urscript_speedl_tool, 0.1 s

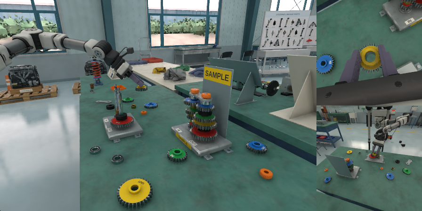R -88 187 821, 71 71 5, 9 -1 -100, 33. Base. Camera 389, -1 35 94, 100 3 0

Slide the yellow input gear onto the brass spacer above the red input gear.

speedl(in_tool([-0.055, 0.007, -0.231, 0.37, 0.00, -0.35]), a=5)
rq_move(255)
set_base([0.000, 0.000, 0.00])
